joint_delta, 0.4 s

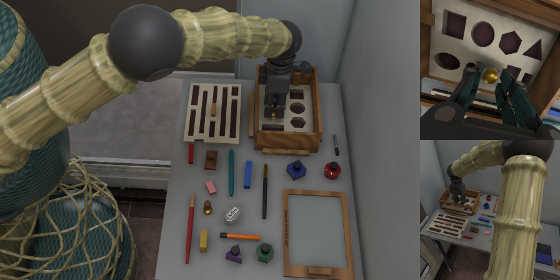R joints 131 2 41 93 -39 -54 57, 738 95 61, 0 1 -100, -6 -100 -1, 33. Torso joints 481. Camera 592 -820 1074, -2 62 -78, 100 1 -1

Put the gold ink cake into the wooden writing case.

R553546514527513452479523
